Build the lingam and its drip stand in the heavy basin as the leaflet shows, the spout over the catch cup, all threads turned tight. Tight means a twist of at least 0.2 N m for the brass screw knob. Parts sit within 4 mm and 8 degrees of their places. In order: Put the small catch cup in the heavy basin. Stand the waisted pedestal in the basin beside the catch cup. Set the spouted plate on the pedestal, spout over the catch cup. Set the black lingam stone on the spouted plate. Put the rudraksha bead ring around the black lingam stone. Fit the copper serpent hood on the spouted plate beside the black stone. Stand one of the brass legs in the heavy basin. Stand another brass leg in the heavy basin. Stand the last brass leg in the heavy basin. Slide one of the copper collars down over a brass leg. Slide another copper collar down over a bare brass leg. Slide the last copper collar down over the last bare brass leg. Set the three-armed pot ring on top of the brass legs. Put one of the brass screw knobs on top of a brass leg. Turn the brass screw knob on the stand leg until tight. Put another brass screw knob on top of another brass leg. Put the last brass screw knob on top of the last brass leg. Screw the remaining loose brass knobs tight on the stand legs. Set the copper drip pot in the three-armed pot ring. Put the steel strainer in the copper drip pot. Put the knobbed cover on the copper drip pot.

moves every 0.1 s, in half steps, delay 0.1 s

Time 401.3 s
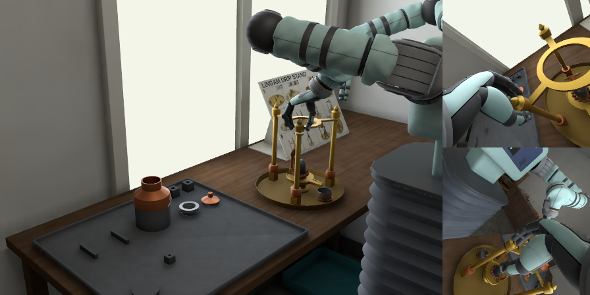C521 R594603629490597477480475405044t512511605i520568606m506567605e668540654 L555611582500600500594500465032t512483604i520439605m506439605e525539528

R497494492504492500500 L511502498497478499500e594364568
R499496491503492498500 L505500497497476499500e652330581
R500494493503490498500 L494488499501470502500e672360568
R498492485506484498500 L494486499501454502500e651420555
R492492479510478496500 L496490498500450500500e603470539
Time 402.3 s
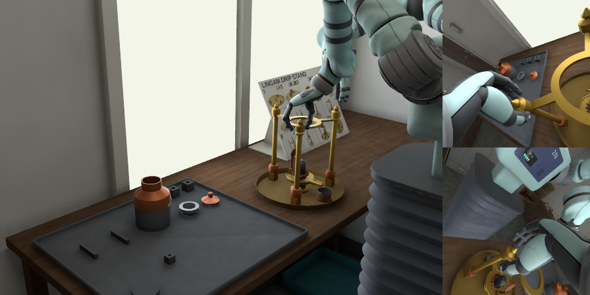C521 R591601623500599488510488401044t512511605i520568606m506567605e654536651 L554611582500600500599500510032t512483604i520438605m506439605e568503550

R492500477510474501500
R489500476508472502500
R489500476508474502500
R490504478508478502500
R492506484506482501500
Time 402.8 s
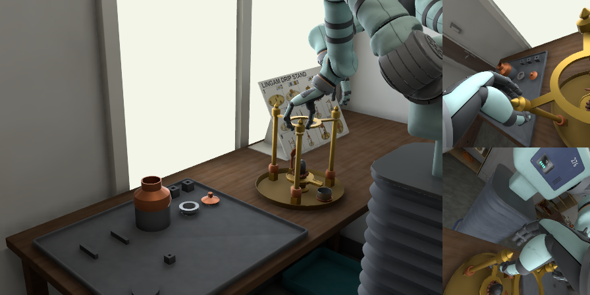C521 R588602617501600496534496406044t512511605i520568606m506567605e645534647 L555611582500600500600500510032t512483604i520438605m506439605e568503550

R494510487506486501500
R498516489504490502500
R500522493501494502500
R500526496t500505500i500496500m500496500 Lt500496500i500503500m500503500
R501524497t500510500i500491500m500490500 Lt500495500i500505500m500504500
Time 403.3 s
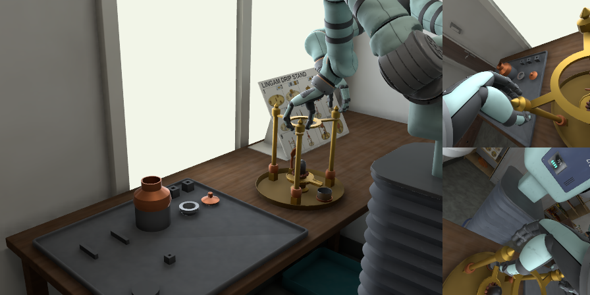C521 R587607615500600499544500410044t512511605i520568606m506567605e640535645 L555611582500600500600500510032t512483604i520439605m506439605e568503550

R501518497t500512500i500488500m500488500 Lt500495500m500504500
R501508497t500503499i500498500m500499500 Lt500501500i500505500m500504500
Rt501508498i500496499m500497499 Lt501500500i500502500m500502500
Rt501512497i500494498m500495498 Lt501495499
Rt501514497i499492498m500492498 Lt501490498i500502499m500502499
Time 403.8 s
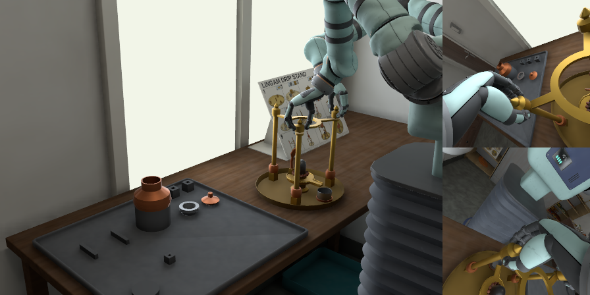C521 R587611615500600499544500410023t513523604i520558605m506558605e639538645 L555611582500600500600500510024t513480605i520444605m505444605e568503550

Rt501509498i499495499m500495499 Lt501487497i499504499m500504499
Lt501489497m500504498
R501496497502508499500t501509497 L501498497500508500500t501489497i499506498m500506498
R501496497502530499500e520496509 L501498497500534500500
R501496497500556500500t501510497i500495499m499495498 L499496498500560500500i500507498e463494476
R501498497500576500500m499494498 L501498497500582500500e407512450
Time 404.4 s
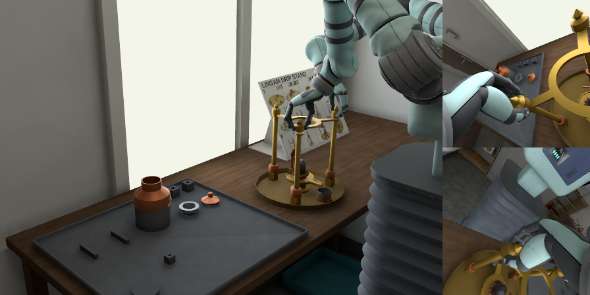C521 R587611615500600500534500406020t513524604i520556605m506557605e641537646 L555611582500600500600500498020t513477604i519444605m506445605e567503549

R501496497500588500500 L502498496499596498500e350544418
R501496497500594500500t501511497 L501498497501602497500e331574387
R500498496501594502500 L497498495503600498500e361576380
R500496496501594502500 L497498495504600500500
R501496497499594503500e513428480 L498498497503602501500
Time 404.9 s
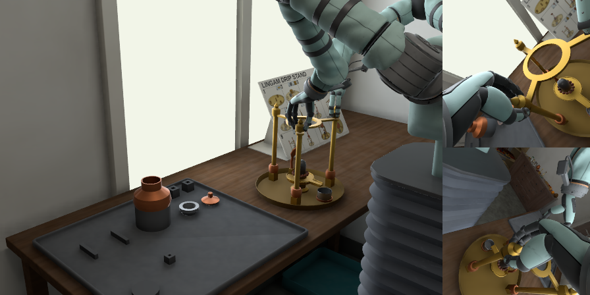C521 R587611615501600501455501411019t512524604i520556605m505557605e658534651 L555611583500600499562499422020t514477604i520445605m506445604e534514526

R501498494498592501500 L501498497502602499500
R500498493496586500500e408358397 L499498498501596497500
R498494497498574501500e411394398 L496496498501582497500
R498494504503564501500e445446433 L498496497502568499500
R500496504504560500500e463474457 L502496499500564500500
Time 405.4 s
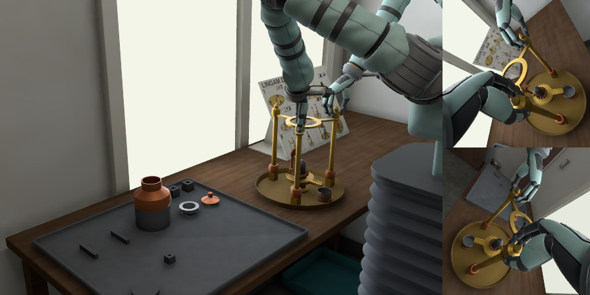C521 R587611614500600498404499473019t511524604i520555605m505556605e647506634 L555611582500600500477500403020t513477604i520445605m506445604e530513515

R501496502502570499500e462484463 L503496501500576500500e522490543
R500498500500584500500t503512497i499497499m500495498e461494468 L503498501500590500500
R501498497502592499500e464506480 L502498499500598500500e500528540
R500498496502592499500t502509498m500496499e467520493 L501496497499600498500t499491498i499504499m500503499e482550528
R500498496502580499500t500503500i500498500m500498500e469526501 L498498497498588501500t500497500i500502500m500501500e481556522
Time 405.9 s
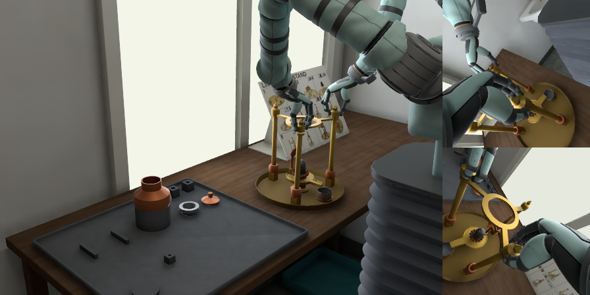C521 R587611616499600500410499544019t513524604i520555605m505556605e637503626 L555611582500600501415501448020t514477604i520445605m506445604e534513524

R501498494501562497500t499499500i501500500m500501500e478526507 L499498498498566501500t501501500i500499500m500500499
R503498493499512498500t499499500i500501500e515540545 L502496499498514501500t501502500m500500499
R503498493500458500500t500499500i500502500m500502500e558556584 L503498498500460500500t500502500i500499500m500499500
R503498498500422500500t500498500i500503500m500503500 L504498500500424500500t500503500i500498500m500498500
R503498501498404501500t500497500i500504500m500504500 L503496501500406500500t500503500i500497500m500497500
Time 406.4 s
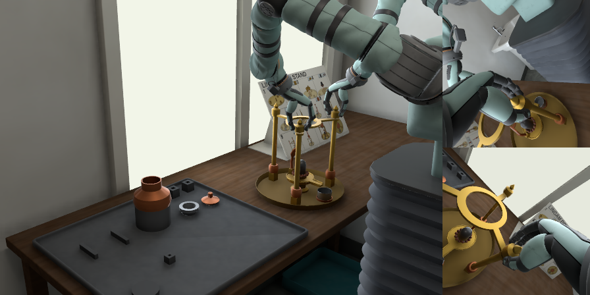C521 R587611615501600500426500567023t512521605i520556605m505558605e639512635 L555612582500600500402500479024t513479604i520443605m506443604e531519526

R502498499498396501500t499497499m500502500 L502496499500398500500
R501498497498394501500t500498500m500501500e543492511 L501496497500396500500i500498500m500498500
R499496498498394501500t500498500i500501500m500501500 L499496498500396500500t500501500i500498500
R498496497498394501500t501499500i500501500 L499498498501396502500m500499500
R501496497498394501500e457486473 L500498496501396502500
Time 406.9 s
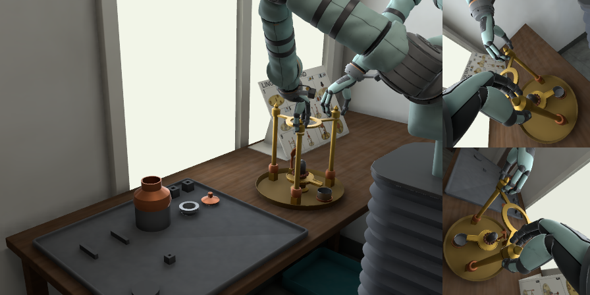C521 R587611615501600501402501479030t512518604i520560605m505561605e653513641 L555611583500600499459500409030t513482604i520440605m506440605e532511517

R502496499498394501500 L500496496500396500500t499501500
R503498498499394498500e456522495 L501498497500396500500
R503498498499394498500e463544509 L502498499501396502500m500499501e506522546
R506498501500394500500e466556514 L501498497499398503500e511526555
R504500502502396499500 L501498494497398502500
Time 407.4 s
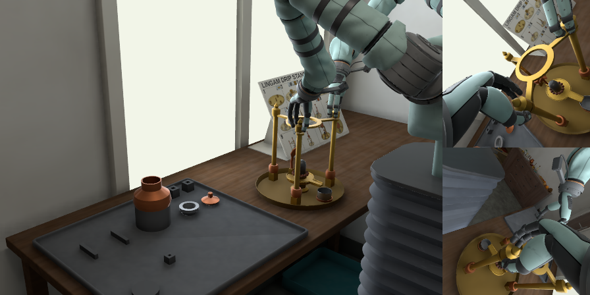C521 R586611614499600500464500407032t513517604i520561605m505562605e643515639 L555611583501600501552500415031t513483604i520439605m506439605e535512525

R503498501502396499500 L501496494499396503500
R503498498501396497500t500502500i500498500m500498500 L503498493498398504500t500498500i500502500m500503500e608464588
R502496496501408497500t500505500i500496500m500495500 L503498493497410502500t500495500i500505500m500506500e652446586
R502496496500426500500i500496500 L502494496499426503500e637460562
R503496498500456500500t500504500i500496500m500495500 L502490499502456503500t500496500i499505500m500506500
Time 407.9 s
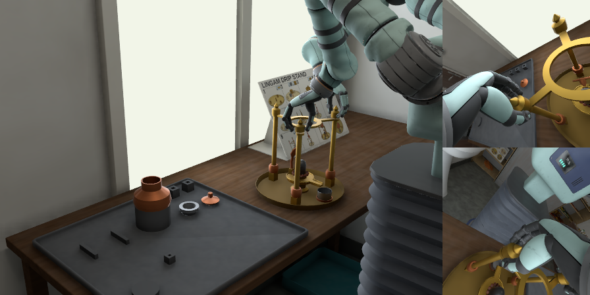C521 R587611615500600500555500416028t513519604i520559605m505560605e629523633 L555612582501600499600498490028t513481604i521441605m506441606e559505546

R502498496501484497500t500503500i500496500m500496500 L501494497499484503500t500499500i499501500m500502499
Rt500502500i499500500m500499500 L497498495498496501500t501495499i499502499m499503498
R498498497t500507498i499499499m500498498 L497498495t501492498i500502499m499503498
Rt501511497i499497499m500496498
Rm500495498 Lt501492498i500503499m500504499
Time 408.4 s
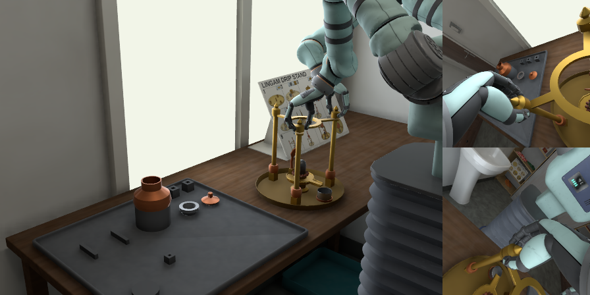C521 R587611615500600500570500429021t513522604i520556605m505556605e625524631 L555612582500600500599500510021t513478604i520444605m505445605e568503550

Ri500495499m500493498 Li499504499
Rt500507498i500496499m500494498
Rt500505499i500497500m500495499
Rt500506499 Lm500503499
hold
Ri499498499
R502498499501512502500 L503496498500512500500
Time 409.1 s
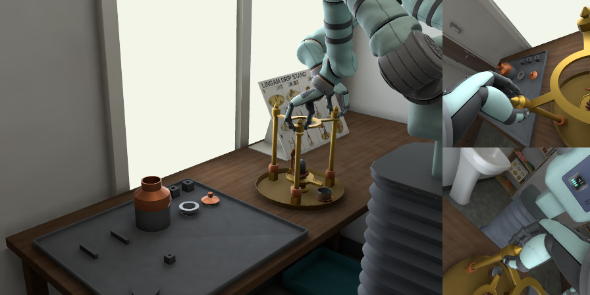C521 R587611615500600500570499429019t513523604i520554605m505556605e625524631 L555611582500600500599500510020t513478604i520445605m505445605e568503550

R502498499501540502500 L502496499500540500500
R502496496500568500500 L501496497500566500500
R501498497500588500500 L502498496500586500500e399514446
R501498497500600500500t501509498m500495498 L503498498501598497500t499491498i500505499m500504499e339550411
R498496497498604501500t501510497i500497499m500494498 L501498497501602497500t498490498e331578385
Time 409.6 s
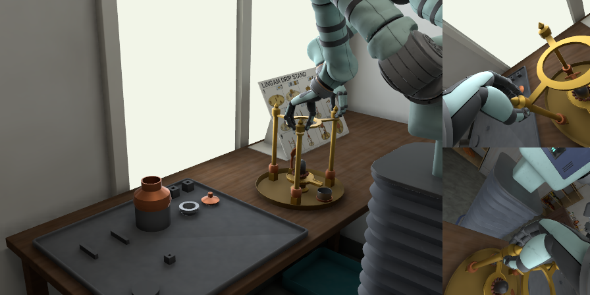C521 R587611615500600500521500402019t512523604i519554605m505556605e634523637 L556612583500600499590499456020t514477604i519444605m505445605e557504543

R498496497498604501500t501511497 L495496496503600501500i500506499e372570382
R501496497500604500500 L495496496504600500500m500505499
R503496498500602500500 L501498497502602499500t500488497i499506499m500506499
R503496501499602503500 L501498497502602499500i499507499e487494449
R501496502499602503500 L501498497501602497500
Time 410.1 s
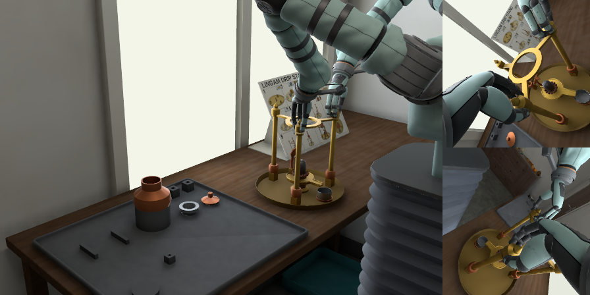C521 R587611615500600500429500429019t513523604i520554604m506556605e649515641 L555612582499600500515500401019t512477604i520445605m505446606e529517516

R500498500500602500500 L500496500501602497500
R500498500502604499500 L500496500502602499500
R500496500503602501500 L499498498500600500500e523492552
R499496498501602502500e463508490 L499498498498600501500t500490497i499505498m500504498e510514546
R499498498501602502500e460530500 L501496497497602499500t500491498e492538536
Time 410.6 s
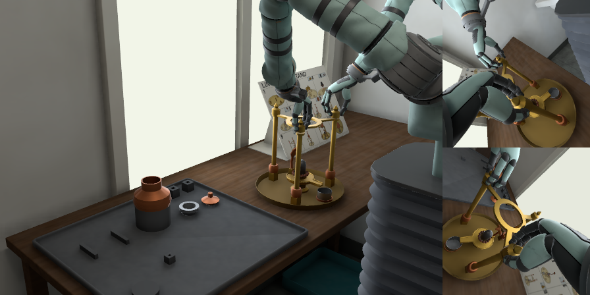C521 R587611615500600499402500521019t513523604i520554604m506556605e648509637 L555611582500600501426501432019t512477604i520445606m505446606e534511521

R501498497502596499500t501506499i500498500m500496499e451530493 L501496497497594499500t500495499i499503499m500502499e481554526
R501496497502582499500t500501500i500499500m500499500 L498498497498580501500t500499500i500501500m500501500e486550526
R500496496502544499500t500499500i500501500m500501500 L498498497500544500500t500501500i500499500m500499500
R500498496502486499500t500499500i500502500m500502500 L501496497500488500500t500502500i500499500m500499500
R501498497500440500500t500499500i500503500m500503500 L503498498500440500500t500503500i500499500m500499500
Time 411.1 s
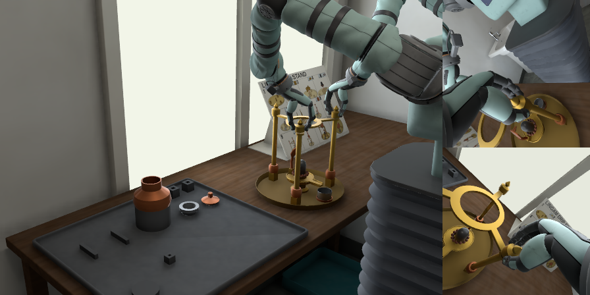C521 R586611615500600500434500575022t513521604i520555605m506557606e637512633 L555611582501600500401501490022t512478604i520443606m505444606e531521528

R502498499501412502500t500498500i500503500m500503500 L503498501500412500500t500503500i500498500m500498500
R503498501499398503500t499497500m500503500e576514541 L503496501500400500500t500505500i500494500m500494499
R503498501498394501500t499497499 L503496501500398500500t501503500i500495500m500494499
R502496499500394500500t500498500i500501500m500502500 L500496500500396500500i500497500m500497500
R501496497500394500500i500502500 L498498497500396500500
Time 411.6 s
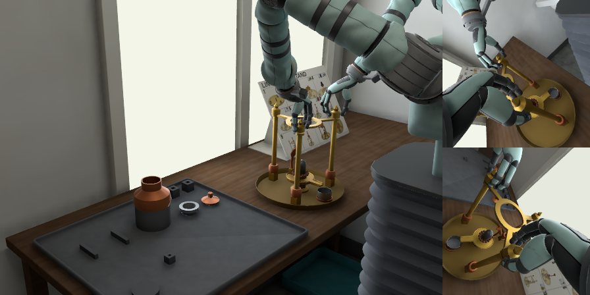C521 R587612615500600500400500499029t512518604i520558605m506561606e653515643 L555611583500600500442500419033t512483604i520438606m505438605e531514518

R499496498498394501500i500503500 L498498497501396502500m500501500
R499496498498396501500e452490474 L498498497501396502500
R502496499498396501500e456514487 L498498497500396500500e514500534
R504498500500394500500e467538507 L501496497498396501500e507516541
R503498501502394499500e472558520 L501498497499396503500e509524551
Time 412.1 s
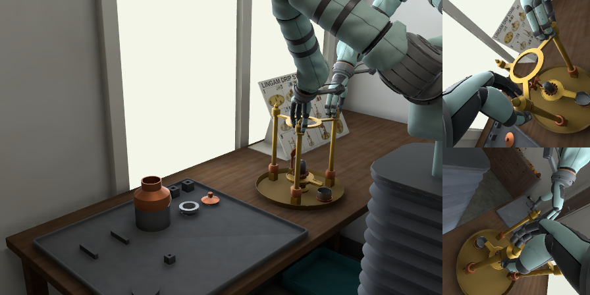C521 R586611614499600500446499416032t513517604i520561605m506562606e646512638 L555611583501600501535500406033t513483604i520438606m505438605e535510521

R504498502502396499500 L501498494499398503500
R504498502502396499500 L501498494498398501500
R502496499502394499500i500500501 L501496494497396502500
R501498497501402497500t500505500i500497501m500494500 L502498492495404503500t500495500i500506500m500505500e642450592
R501498497501416497500i500496500 L501496494498416504500e660446580
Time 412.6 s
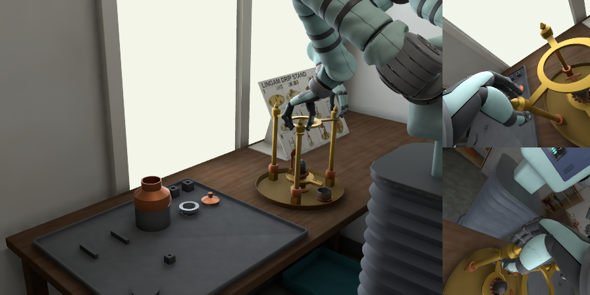C521 R587611615499600500541500409031t513518604i520562605m506562606e634522637 L555612582502600499597498474033t513483604i520438606m505438605e546510539

R503496498502440499500t500505500i500494500m500494500 L502490499500438504500t500495500i500507500m500505500e605476545
R503498498502470499500t500504500i500494500m500496500 L501494497501470502500t500496500m500505500e540496517
Rt500503499i499498500m499498499 Lt499500500m500501500
R498498497t500508498i499498499m499496498 Lt500495499i499503499m500502499
Rt500511496i499497498m500495497 Lt501490497i499505498m500504498
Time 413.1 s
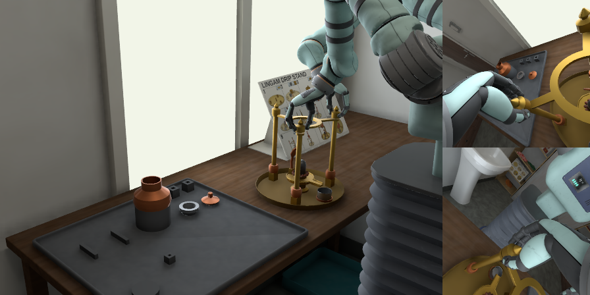C521 R587611615500600500571500429021t513522604i520555606m505556606e625524631 L555611583501600501599499510023t512480605i520445606m505444606e569503550

Rt500510497 Lt502487497i499506498m500505498
R503496498501504502500t500511498i500495499m500493498 L503496498498502501500
R503496498501526502500t500507499i500497500m500494499 L502496496498526501500t502488497i499507498m500506498
R502496499500554500500 L501496497500554500500t501488497
R501496497498580501500 L501496497500578500500e424504459
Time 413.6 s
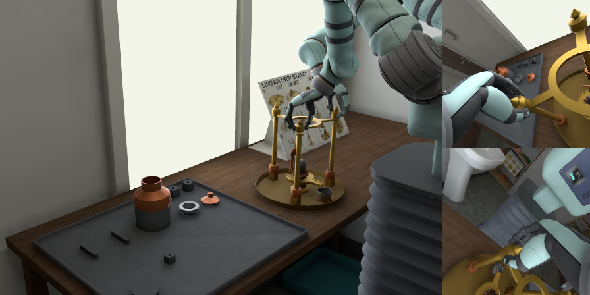C521 R587611615500600501560501420019t513523604i520555605m506556606e627523632 L555612582500600499600500496020t514478604i520445605m506445605e568503549

R501498497498596501500t501509498i499497499m499493498 L502498496500594500500e362534429
R501498497500602500500t501510497m499493497 L502498496502600499500e333564398
R500496496500604500500t501511497i499496499 L498498497503600498500e348578381
R501496497498604501500m500493497 L495498496503600498500
R502496499498604501500 L498496497502602499500
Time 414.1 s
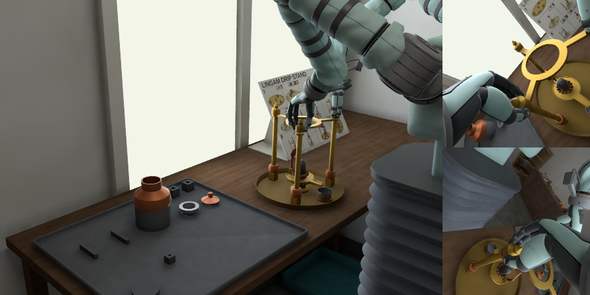C521 R587611615500600500472500404019t513523604i520554605m505555605e643520641 L555612582500600499559499419020t514478604i520446605m506445605e536513529

R502496499498604501500 L501496497500602500500
R502496499500602500500 L502498499502602499500
R500496500500602500500 L500496500502602499500
R500496500501602502500 L499496498502602499500
R500496500501602502500 L499496498501602497500e528482548
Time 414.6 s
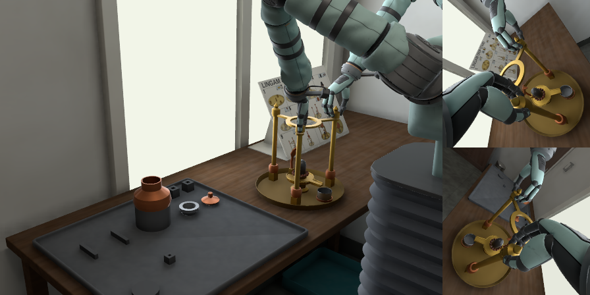C521 R587611615500600499404500472019t513523604i520554605m506555605e651511640 L555612582499600500467500406020t514478604i520446605m506445605e530513515

R500496500501602502500e467500485 L499496498499600498500
R499496498502602499500e459516491 L499496498498602501500e501526539
R501498497502602499500t501509498i500497499m500494498e450526492 L499496498500600500500t499490498i499505499m500504499e484550527
R501496497502590499500t500503499i500499499m500498499e446524487 L498498497498588501500t500496499i500502499m500501499e481554522
R501496494502568499500t500499500i500501500m500501500e454518484 L498496497498568501500t500501500i500499500m500499500
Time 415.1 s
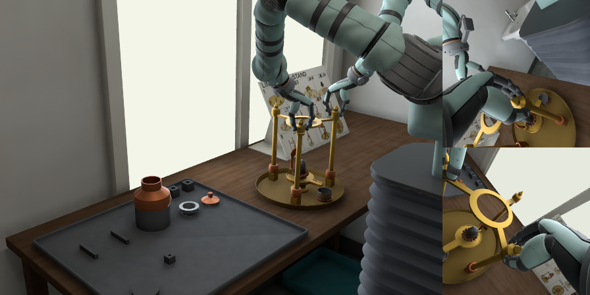C521 R587612615500600499423500563019t513523604i520554605m506555605e643512636 L555612582500600501404500473020t513477604i520445606m506445605e533516525

R500498496503516501500t500499500m500501500 L499496498500516500500t500502500
R501498497501460502500t500499500i500502500m500502500 L502498499500460500500t500503500i500499500m500499500
R503496498500422500500t500498500i500503500m500503500 L504498500500424500500t500503500i500498500m500498500
R504498500500404500500t500496500i500505500m500505500e581518545 L504496500500406500500t500504500i500495500m500496500
R503498501500396500500t500496500i500505501 L503496501500398500500t500503500m500496500
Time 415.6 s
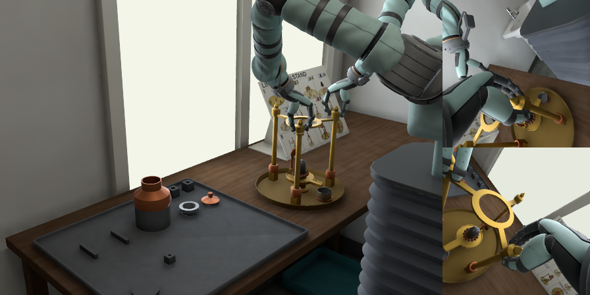C521 R587611615501600500412500547025t513520604i520557605m506559605e645517641 L555612582500600500411500455026t513481604i520442606m506442605e530518523

R502498499500394500500 L502496499500398500500
R499496498498394501500t500499500i500502500 L500496500502398499500
R499496498497394502500 L499496498502398499500
R499494498499394503500e446468461 L498498497500398500500
R499494498500394500500 L500498496499396503500t499500500
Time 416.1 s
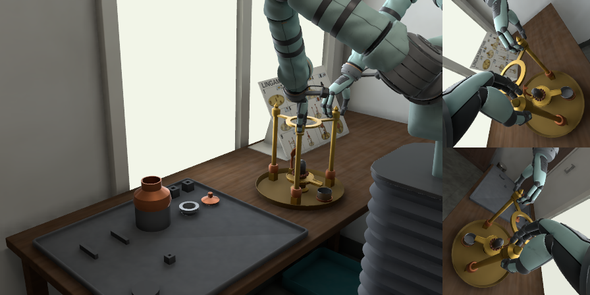C521 R586612615499600500413499452032t513517604i520561605m506562605e652512640 L555611583501600500487500401032t513483604i520438606m506438605e533511517

R504498500501394497500e454520491 L501498497499398503500e510510538
R504498500500396500500e472548516 L502498499501398502500e505524544
R506500501500396500500e472562520 L502498499501398502500e509528556
R505498504502396499500 L503496498499400503500e529516567
R504498502501408497500 L503498498498410501500
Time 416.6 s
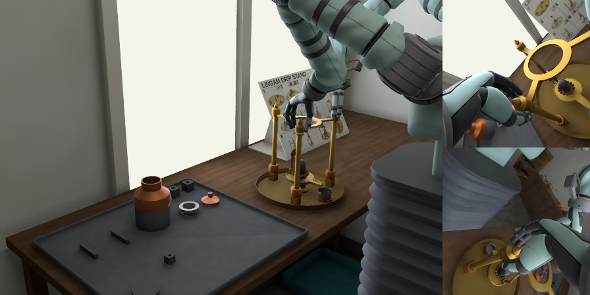C521 R587612615499600500493500400033t513517605i520562605m506562605e641518639 L555612583501600501575500433032t512483604i520438606m506438605e536513528

R501496497501418497500 L502498496498420501500
R502498496502424499500t500504500i500497500m500496500 L506498494497426502500t500497500i500504500m500504500e626446578
R503498498502426499500t500506500i500495500m500495500 L504496495498428501500t500495500i500506500m500505500e668432580
R504496500502436499500m500495500 L501492502502436503500i500506500m500505500e626464552
R502496499502464499500t500505500i500495500m500495500 L502492503501464502500t500496500i500505500m500505500e556494524
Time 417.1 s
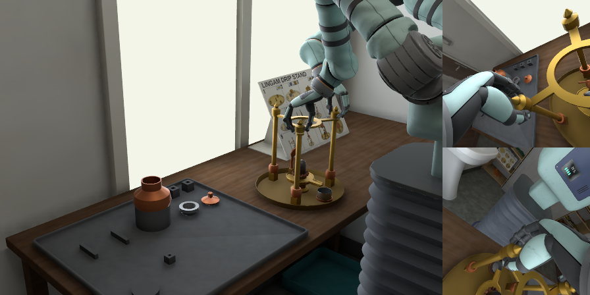C521 R587611615500600500563500422025t513520605i520558605m506558605e628523633 L555612582501600500600499500025t512480604i520443606m506442605e562504547

R499498498500488500500t500502500i500499500m499499500 L500496500498488501500t500496500
R498498497t500506499i500499500m499497499 L498498497t501497499i499503499m500501499
Rt501510497i499497499m499495498 Lt501492498i499504498m499503498
Rt501511497i499496499 Lt502488497i499506498m499505498
Rt500511497i499494499m500492497
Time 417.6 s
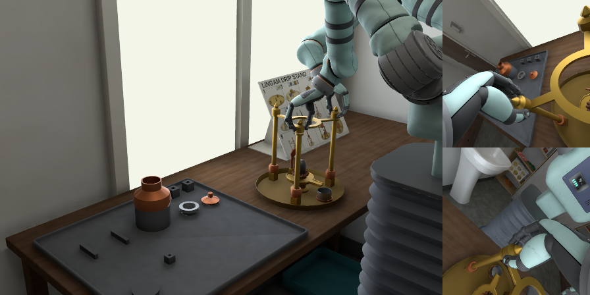C521 R587611615500600499570500429019t513524604i520555605m505556605e625524631 L555612582500600500599500511020t512478604i520445605m505445605e569503550

R503496498502518499500 L502496499500518500500t501488497i499507498
R502496496502546499500t500509498i500496499m500493498 L501496497500546500500
R501498497501574502500t500507498i500498499m500494498 L501498497500572500500i499508498e445498469
R501498497499592503500t501508498 L502498496499590498500e377522438
R501496497498600501500t501510498i499497499m500493498 L502498496501600497500e335554406
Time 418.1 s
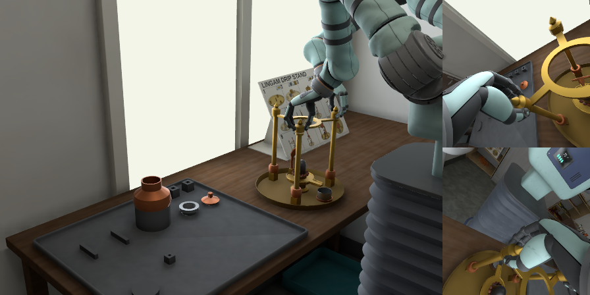C521 R587612615500600501536501407019t512523604i520554605m505556605e631523635 L555612582500600499595500470019t513477604i520445605m505446605e564502547

R499496498500604500500t501511497 L499498498503602498500e335578382
R499496498500604500500t501512497 L496498498504600500500
R501496497498604501500i500496499 L497498495502600499500
R502496499498604501500 L501498497500602500500
R503496501499602503500 L502498499502602499500
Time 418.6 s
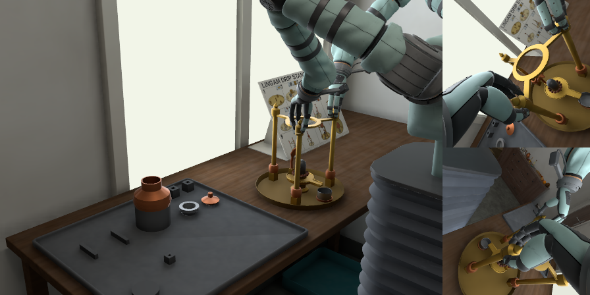C521 R587612615500600500441500419019t513524604i520554605m506556606e648517642 L555612582500600499530499405019t513477604i520445605m505446605e531515520

R500496500501602502500 L502496499501602497500
R500498500500602500500 L500496500501602497500
R500498500500602500500 L499496498502602499500e527482542
R500496500501602502500 L499496498500602500500
R499496498503604501500e460512490 L501496497498602501500e506520543
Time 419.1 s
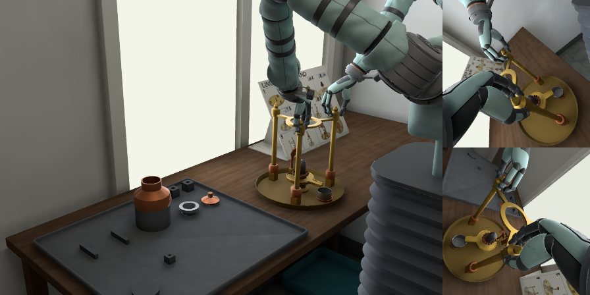C521 R587612615500600499400500505019t513524604i520554605m506556606e650510638 L555612582500600501438500422019t512477604i520445605m505446605e533511519

R501498497502604499500t501511497i499497499e452524492 L502496499499602498500t500489497e486546530
R502498496502592499500t500505499i499498500m500496499e443518482 L498498497497592499500t500495499i499504499m500502499e486550530
R501498494502578499500t500499500i501500500m500500499 L496498498498576501500t501500500i500499500m500500499
R500496496503534501500i500501500m500501500 L501498497500534500500t501501500m500499500e494524513
R501498497501474502500t500499500i500502500m500502500 L503496498500476500500t500502500i500499500m500499500
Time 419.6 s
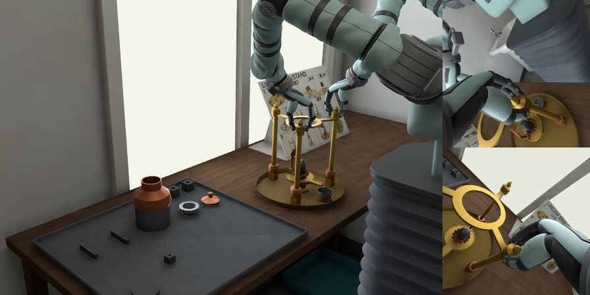C521 R587612615500600500436500577021t513522605i521554605m506556605e637512633 L555612582500600500400500492021t513478604i520443606m505444605e532520528

R502498499500432500500t500499500i500503500m500503500 L503496498500432500500t500503500i500499500m500498500
R504496500500408500500t500497500i500504500m500504500e577518550 L503496501500410500500t500504500i500497500m500497500
R504498500500396500500t499495500i500504500m500504500 L503496501500400500500t500504500i500495500m500495500
R502498499498394501500i500504500 L502498499500396500500i500496500
R500498500498394501500t500498500 L500498500500396500500m501498500
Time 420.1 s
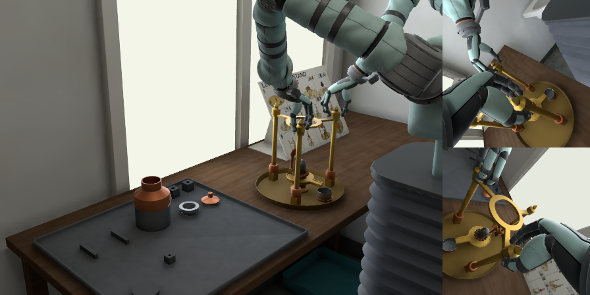C521 R587612615501600500401501515030t513518605i520559605m506561606e651515642 L555612582500600500430500428030t512482604i521439606m505440605e530515519

R499496498499394503500 L499496498500398500500
R499494498499394503500 L498496497501396502500
R501496497500394500500e451492475 L501498497501396502500
R502496499499396498500e455516489 L501498497501396502500e510508534
R503498501499396498500e464540507 L499498498501396502500e504522540
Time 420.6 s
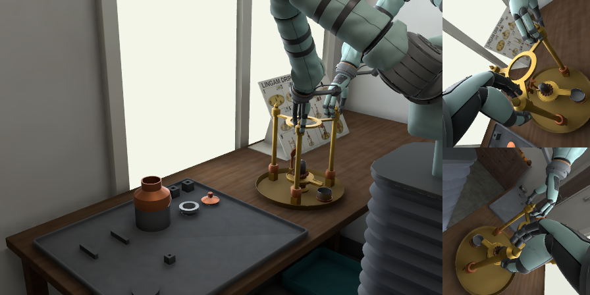C521 R586612614499600500434499425032t513517605i520561605m506562606e648511638 L555612583501600500520500402032t512483604i521438606m506438605e534509520

R503498501502394499500e465552513 L501498497498398501500e509526551
R504498502502394499500 L502496496498398501500e528516565
R504498502502402499500 L502498496499404503500
R503498498502414499500 L501498494499416503500
R503496498502420499500t500503500i499498501m500497500 L505498492497422502500t500498500i499504499m500502500e613454577
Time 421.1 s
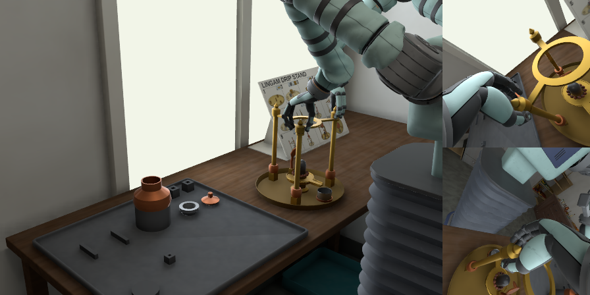C521 R587612615499600500522500402032t513517605i520561605m506562606e636521638 L555612583501600500590499457032t512483604i521438606m506438605e540513535

R501496497500424500500t500506500i499496501m500494500 L503496493498426501500t500495500i499507499m500505500e660436580
R503498498500432500500t500506500i500495500 L500492500502432503500i500506500e634462557
R504498500502458499500t500505500i500494500m500494500 L501492502499456503500t500496500i500504500m500505500e568490528
R499498498502484499500t500503499i500497499m500498499 L500496500498484501500t500496500i500499500m500504500
Rt500507498i499496499m499497498 Lt501497499i500501499m500501499
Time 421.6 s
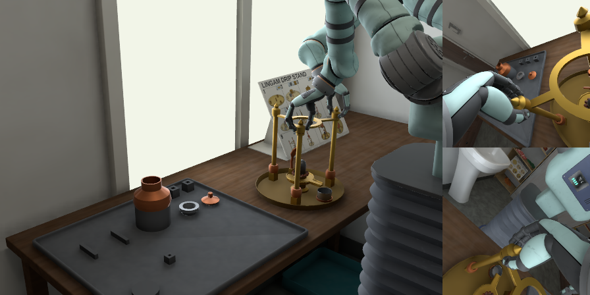C521 R587612615499600500570500429022t513522605i520556606m506556606e626523631 L555612583500600500600500510023t512479604i520444605m506444605e569503550

Rt501512496i499495498m499495497 Lt501493498i499504499m500502498
Rt500510497 Lt501493498m499503498
R503496498t500506499i500496499m500496499 L502496496t501495499i500503500m500502499
Lt501494499m500503500
R503494498i500497499
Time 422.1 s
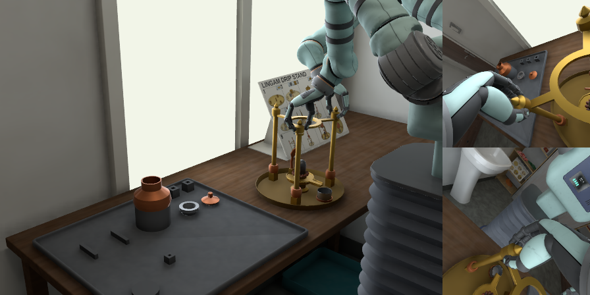C521 R587612615500600500570500429020t513523604i520555605m505556605e625524630 L555612582500600500600500510021t513478604i520444605m505444604e569503550

Rt500507498 Lt501492499i499505499m500504500
Rt500509498i499496500m500495499 Lm500504499
Lt500491498i499506499m500504499
Lt500490498m500505499
R502496496500514500500 L501498497500512500500
R502496496500540500500 L501498497500538500500t501489497i499506498
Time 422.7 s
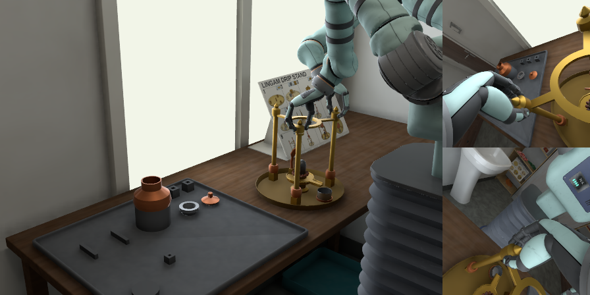C521 R587612615500600500569500428019t513523604i520554606m505556606e625523631 L555612582500600500600500509020t513477604i520445606m506445605e569503550

R502496499500568500500 L501498497500566500500e455496474
R502496499500588500500t501507498 L502498496500588500500t501488497i499506498m499505498e393516447
R501496497500600500500t502508498e571496547 L503498498501598497500i499507498e342548413
R500496496500604500500t502509498m500495498 L501500497501602497500t500488497e330576386
R498496497500604500500t502510498i500496499 L498498497502602499500e368572383
